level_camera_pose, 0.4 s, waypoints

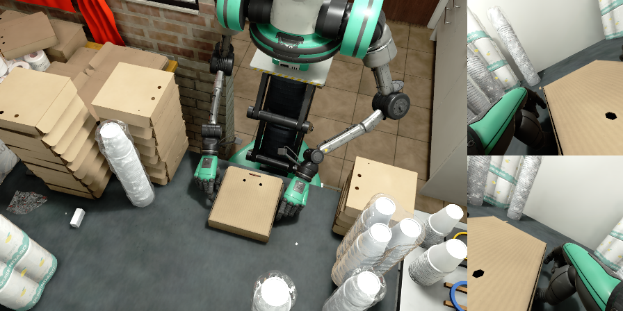R -87 1156 609, 12 89 -44, -27 -40 -88, 33, tips 15 13 124, 15 80 125, 6 43 74, -10 40 66, -21 38 59. L 141 1159 539, -35 89 -29, 27 39 88, 32, tips 15 -14 124, 15 -79 125, 6 -43 74, -10 -40 66, -21 -39 60. Base. Camera 1192, -1 83 55, 100 2 0
R478789402512589456473460412033t500500500i500500500m500500500r500500500l500500500 L535790385465589471527539588032t500500500i500500500m500500500r500500500l500500500 B500500500

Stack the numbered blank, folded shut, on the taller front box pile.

R479789402512589456474460412033i500501500m500500499r500501499l500500501 Li500499500m499500500
